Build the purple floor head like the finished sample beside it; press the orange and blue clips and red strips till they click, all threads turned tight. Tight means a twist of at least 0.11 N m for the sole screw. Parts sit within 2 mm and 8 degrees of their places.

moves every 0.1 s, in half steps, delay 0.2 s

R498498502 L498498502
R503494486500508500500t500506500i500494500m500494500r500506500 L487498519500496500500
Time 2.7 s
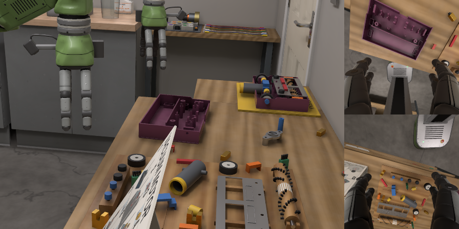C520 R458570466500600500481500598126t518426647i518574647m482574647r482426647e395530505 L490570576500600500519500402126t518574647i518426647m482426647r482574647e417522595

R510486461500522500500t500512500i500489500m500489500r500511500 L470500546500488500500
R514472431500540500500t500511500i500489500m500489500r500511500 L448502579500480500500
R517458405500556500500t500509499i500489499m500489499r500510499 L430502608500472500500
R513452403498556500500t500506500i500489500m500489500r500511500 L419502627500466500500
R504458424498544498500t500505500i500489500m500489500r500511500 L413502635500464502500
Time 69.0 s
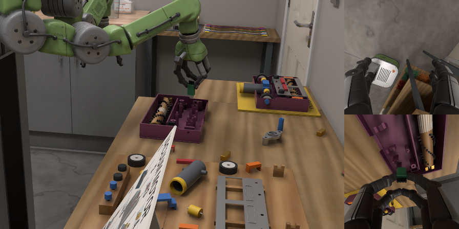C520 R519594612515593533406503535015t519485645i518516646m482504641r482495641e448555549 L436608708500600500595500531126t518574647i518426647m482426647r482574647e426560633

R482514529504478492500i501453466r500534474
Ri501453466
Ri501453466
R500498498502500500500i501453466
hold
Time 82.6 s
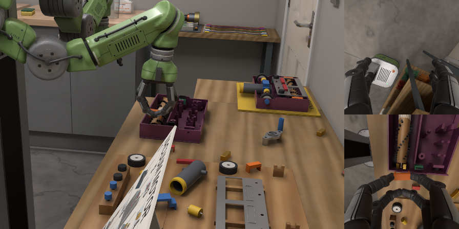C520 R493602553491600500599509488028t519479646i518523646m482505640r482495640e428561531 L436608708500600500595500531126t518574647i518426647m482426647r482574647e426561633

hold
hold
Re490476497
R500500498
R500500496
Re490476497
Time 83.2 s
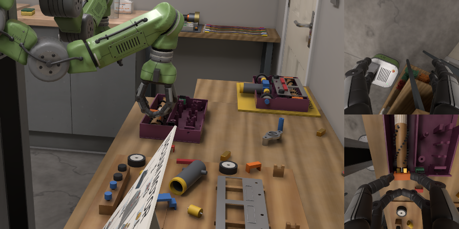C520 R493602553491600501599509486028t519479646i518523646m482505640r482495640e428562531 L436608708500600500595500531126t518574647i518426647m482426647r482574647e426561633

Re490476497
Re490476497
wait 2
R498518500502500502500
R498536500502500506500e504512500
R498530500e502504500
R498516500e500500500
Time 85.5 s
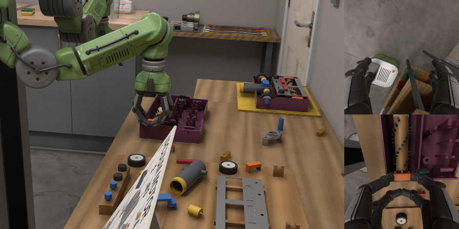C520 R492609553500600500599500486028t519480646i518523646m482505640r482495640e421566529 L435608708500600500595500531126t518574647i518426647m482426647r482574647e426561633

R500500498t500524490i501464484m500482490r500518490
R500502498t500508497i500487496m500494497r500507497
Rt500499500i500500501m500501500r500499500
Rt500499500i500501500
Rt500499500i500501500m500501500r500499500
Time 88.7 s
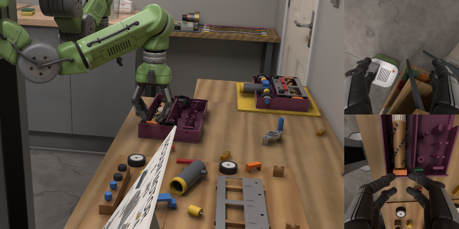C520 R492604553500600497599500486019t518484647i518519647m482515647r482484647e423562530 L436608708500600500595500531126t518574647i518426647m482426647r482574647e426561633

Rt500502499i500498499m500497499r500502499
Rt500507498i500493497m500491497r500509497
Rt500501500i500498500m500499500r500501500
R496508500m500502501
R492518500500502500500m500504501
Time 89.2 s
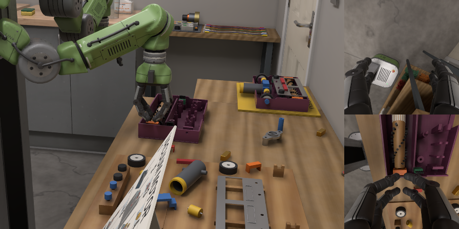C520 R492604553500600497599500486003t518491646i518510645m482507645r482492645e423562530 L436608708500600500595500531126t518574647i518426647m482426647r482574647e426561633

R492522498
R496522498500502500500
R498524498
R498530498
R498534498
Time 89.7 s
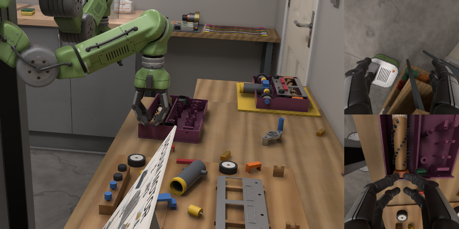C520 R492607554501600498599499484006t518488646i518511646m482511646r482489646e422565530 L435608708500600500595500531126t518574647i518426647m482426647r482574647e426561633

R498536498t501500500i500499500m500498499r500502499
R500538498t501505499i500493498m500491497r500509497
R500536498t501510496i500485494m500484492r500517492
R498524498t501517493i500476488m500476487r500524487
R502506498t501519492i500475486m500474484r500526484
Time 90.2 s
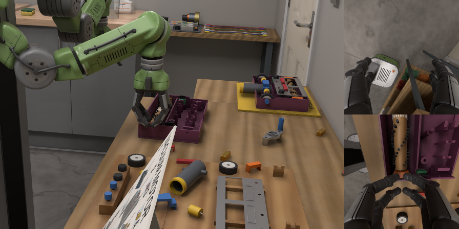C520 R491608554501600500599499485000t518491643i518506643m482506645r482494645e422566529 L435608708500600500595500531126t518574647i518426647m482426647r482574647e426561633

R504486498t500516493i500479488m500476485r500524485
R504470498t500514494i500481489m500478487r500522487
R500468498t500494503i500507504m500506503r500494503
hold
Ri500506503
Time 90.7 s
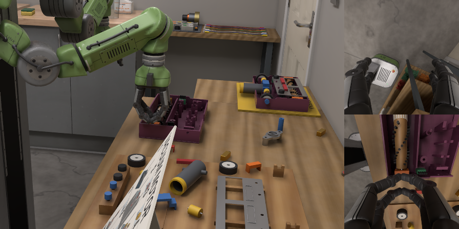C520 R492604554500600497599500485000t518493644i518505644m482506644r482494644e422563530 L436608708500600500595500531126t518574647i518426647m482426647r482574647e426561633

Rt500498501
Rt500499500i500502500m500502500r500498500
R506488496502486502500t500494500i500507500m500507500r500493500
R512474491504466502500t500488500i500512500m500512500r500487500
R527474479504440502500t500484500i500517500m500517500r500483500
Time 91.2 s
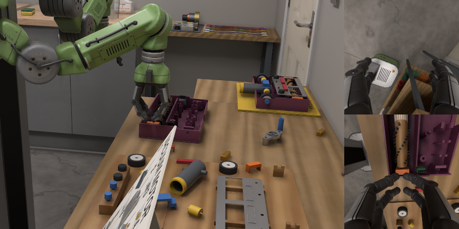C520 R492603553499600498599500488009t518487646i518512647m482512647r482488647e423562530 L436608708500600500595500531126t518574647i518426647m482426647r482574647e426561633

R544488466506416502500t500485500i500516500m500516500r500484500
R556498457508404502500t500491500r500490500e540468500 Le500502500
R560500455510400499500i500505500e546476498
R560500457510400497500m500502500
R560500457510398497500
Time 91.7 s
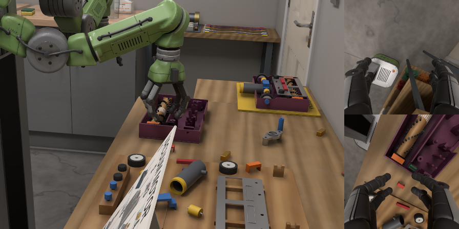C520 R504599545497600503580500559046t518469647i518531647m482531647r482469647e432555530 L436608708500600500595500531126t518574647i518426647m482426647r482574647e426561633

R560498457510398495500
R558498457512400493500e557488489
R558500457512400491500e557488485
R558498455511400489500e559474483 Le500502500
R558498455511400489500
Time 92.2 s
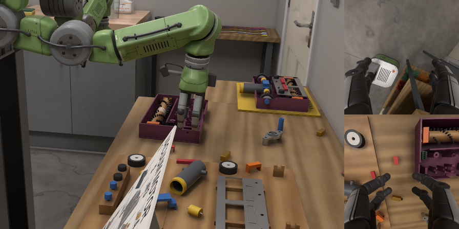C520 R520600534494599510499490599046t518469647i518531647m482531647r482469647e448550527 L436608708500600500595500531126t518574647i518426647m482426647r482574647e426561633

R558500457513400489500
R558498457513400487500
R558498457513400483500
R558500457515400483500e563484473
R558500457515400483500e567492470 Le500492498
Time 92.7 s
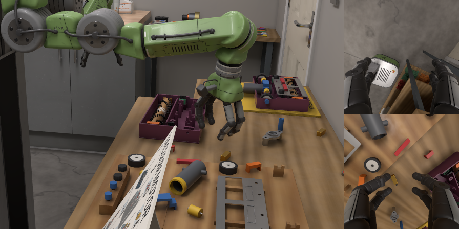C520 R536600522491598517419483557046t518469647i518531647m482531647r482469647e465540521 L436608708500600500595500531126t518574647i518426647m482426647r482574647e426562633

R558500459515402481500
R556498459515404479500
R542508468513420481500
R529512478511440485500
R515512489506464492500
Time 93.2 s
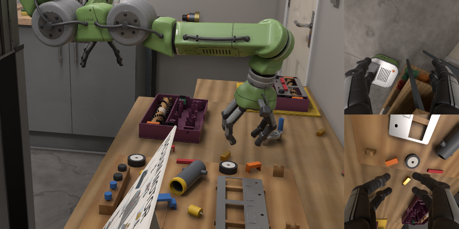C520 R551600512489597523404495473046t518469647i518531647m482531647r482469647e483532514 L436608708500600500595500531126t518574647i518426647m482426647r482574647e426560633

R504504496502486496500
R498500500
R498500500500500498500
hold
hold
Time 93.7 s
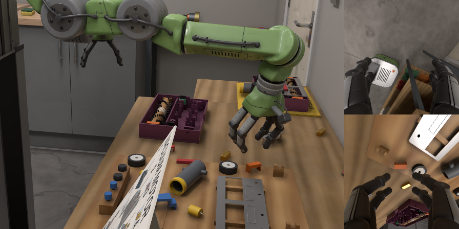C520 R554602510489596524410500457046t518469647i518531647m482531647r482469647e486530512 L436608708500600500595500531126t518574647i518426647m482426647r482574647e426561633

R498516500
R500538500500502500500
R500550500
R498550498
R498534500
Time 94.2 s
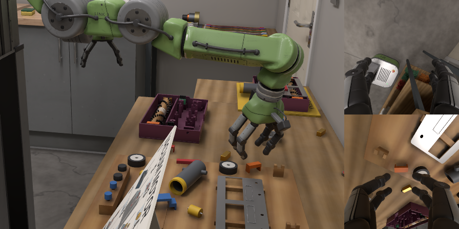C520 R554609510488596524409500458046t518469647i518531647m482531647r482469647e487533512 L436608708500600500595500531126t518574647i518426647m482426647r482574647e426561633

hold
hold
hold
hold
hold
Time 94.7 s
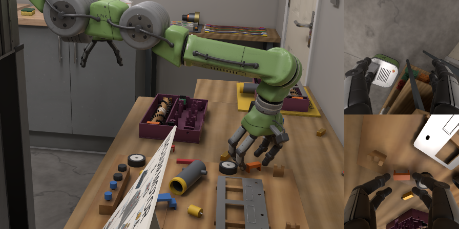C520 R554613511489597524409500458046t518469647i518531647m482531647r482469647e487535512 L436608708500600500595500531126t518574647i518426647m482426647r482574647e426561633

R498500498t500504500i500496500m500496500r500504500
Rt500509500i500490500m500490500r500510500e498508500
Rt500512500i500488500m500488500r500512500
R496500500t500506500i500495500m500495500r500505500
Rt500508497i500487496m500488496r500513496
R496496500t500519491i500470486m500474487r500527487
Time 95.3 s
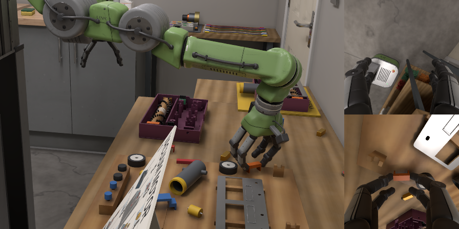C520 R554614510489597524409500458031t518477647i518524647m482522647r482479647e487536512 L436608708500600500595500531126t518574647i518426647m482426647r482574647e426561633

R496478500t500530485i500457476m500462478r500539477e496502502
R498458500m500471483r500529482e492502502
R498446500t500531485i500456476m500476487r500524486e492500502
R496444502i500456475r500523486e496494502
R491450513500502500500
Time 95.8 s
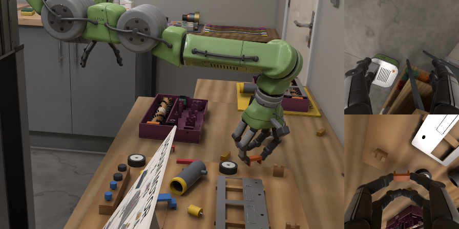C520 R554606510489597524409500458028t518478646i518522646m482505640r482495640e485537512 L436608708500600500595500531126t518574647i518426647m482426647r482574647e426561633

R484462531500506500500
R468480568498510498500
R451492601498514496500
R442498619500516498500
R440498623500518498500
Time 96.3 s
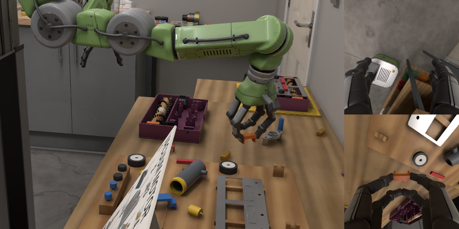C520 R548598524493597523406502465028t518478646i518522646m482505640r482495640e475543520 L436608708500600500595500531126t518574647i518426647m482426647r482574647e426561633

R440500623502518498500
R442502623502518498500
R442502623502518498500
R442500623502518496500
R442500621502518496500
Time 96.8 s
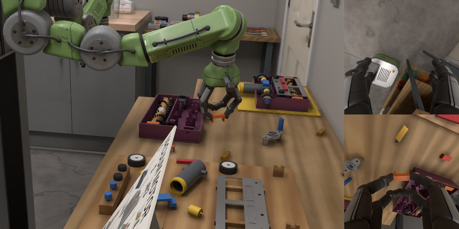C520 R532598557500597523402505481028t518478646i518522646m482505640r482495640e458555533 L436608708500600500595500531126t518574647i518426647m482426647r482574647e426561633

R442500621502516498500
R440500621502516498500
R442500621504518496500
R442500621504518496500
R442498619504518496500
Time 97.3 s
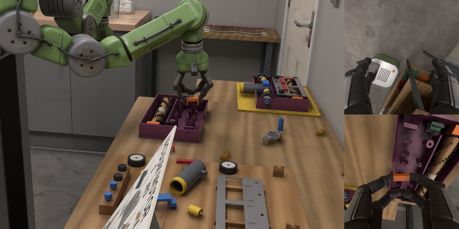C520 R517598590508597523400509497028t518478646i518522646m482505640r482495640e447562543 L436608708500600500595500531126t518574647i518426647m482426647r482574647e426561633

R442498619504518496500
R446500613504516498500
R459508588504512498500
R471516558504510498500
R485512527
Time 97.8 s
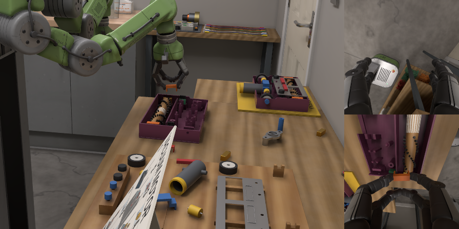C520 R503599620515596523402512513028t518478646i518522646m482505640r482495640e443564554 L436608708500600500595500531126t518574647i518426647m482426647r482574647e426561633

R494504506
hold
hold
R502520494502500504500
R502538492502500508500
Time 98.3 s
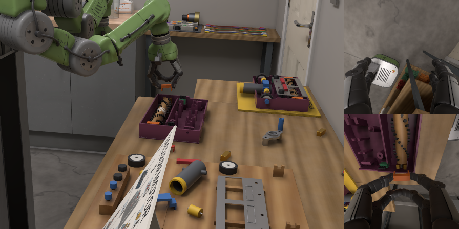C520 R501601624516596524402512515028t518478646i518522646m482505640r482495640e442565555 L436608708500600500595500531126t518574647i518426647m482426647r482574647e426561633

R502532494
R500514498
R500504498
hold
R500498498
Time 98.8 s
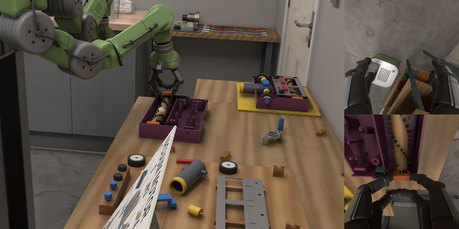C520 R502607623512596524402509515028t518478646i518522646m482505640r482495640e442567554 L436608708500600500595500531126t518574647i518426647m482426647r482574647e426561633

R502498498
hold
R500500498
hold
R500502498500500502500
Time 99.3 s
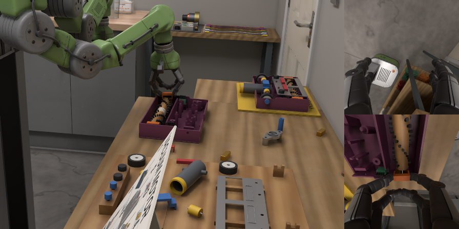C520 R503607623512596524402509515028t518479646i518522646m482505640r482495640e443567555 L436608708500600500595500531126t518574647i518426647m482426647r482574647e426561633

R502504498503500510500
R504504498503500516500
R502502498503500512500
hold
hold
R498496498
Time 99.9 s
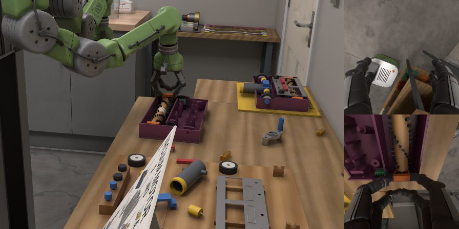C520 R503609623504597526401500515028t518479646i518522646m482505640r482495640e446565555 L436608708500600500595500531126t518574647i518426647m482426647r482574647e426561633

Rt500524490i500465483m500482489r500519489
R498500498t500508497i500487496m500493497r500507497
Rt500499500i500500501m500500501r500499500
Rt500499500i500501500m500501500
R500500500t500499500i500501500m500501500r500499500
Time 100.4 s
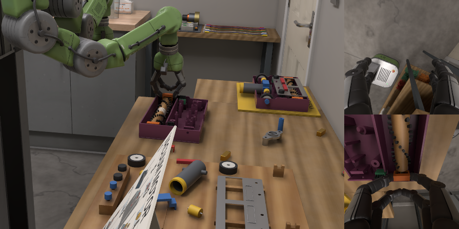C520 R503608623504596526401500515029t518478646i518523646m482506641r482494641e446565555 L436608708500600500595500531126t518574647i518426647m482426647r482574647e426561633

Rt500499500i500502500m500502500r500499500
R498500498t500495500i500505500m500508501r500493501
Rt500493500i500506500m500515503r500485503
Rt500496500i500507500m500516504r500484504
Ri500508501m500513504r500487504
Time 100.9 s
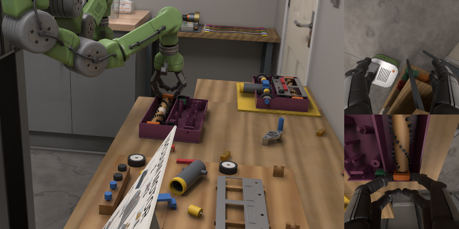C520 R503609623504596526401500515036t518473646i518525646m482511642r482489642e446565555 L436608708500600500595500531126t518574647i518426647m482426647r482574647e426561633

R496494498t500500501i500509501m500508502r500492502
R496488498i500509501
R498480500i500508501
R498474500t500501500i500506501r500498500
R498480498i500499501
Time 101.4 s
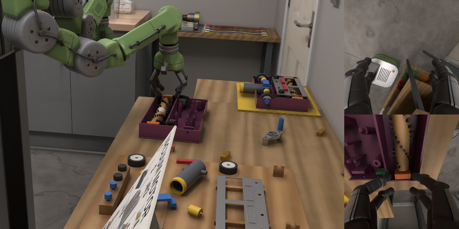C520 R503607623504596526401500515044t518471647i518531646m482527646r482473646e446565556 L436608708500600500595500531126t518574647i518426647m482426647r482574647e426561633

Ri500494500m500501501
hold
Rm500501500
R498498500498500500500t500503500i500497500m500497500r500502501
R498498502486500503500t500509500i500493500m500491500r500508501
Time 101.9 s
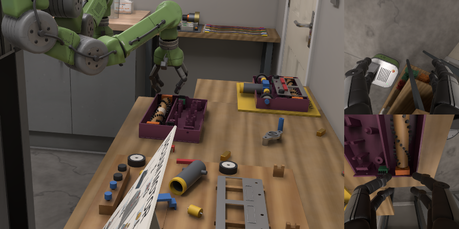C520 R503604623504596526401500515042t518471647i518530647m482528647r482472646e446564556 L436608708500600500595500531126t518574647i518426647m482426647r482574647e426561633

R498498506472500503500t500512500i500487500m500488500r500511500
R498496506468500506500t500512500i500487500m500488500r500513500
R498496506472500505500t500505500i500488500m500494500r500508500
R498496502484500503500t500505500i500494500m500494500r500505500
Rt500503499i500495498m500495498r500505498
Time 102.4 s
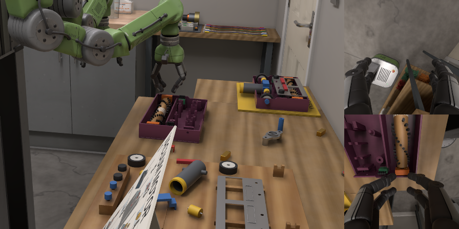C520 R503604624501600507401499515016t518485647i518517647m482516647r482483647e451556565 L436608708500600500595500531126t518574647i518426647m482426647r482574647e426561633

Rt500513495i500484492m500482492r500517492
Rt500503499i500495499m500496499r500504499
R498500498t500508497i500487495m500488495r500512495
Rt500496502i500506503m500505503r500496503
R498504500
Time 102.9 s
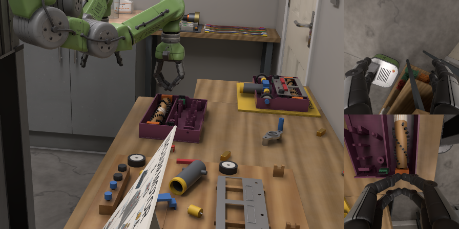C520 R503604624500600503401500515000t518492645i518506644m482507644r482492644e452555566 L436608708500600500595500531126t518574647i518426647m482426647r482574647e426561633

R496514498
R494520498500498498500i500503501
R496524498
R498522498r500499500
R498530496
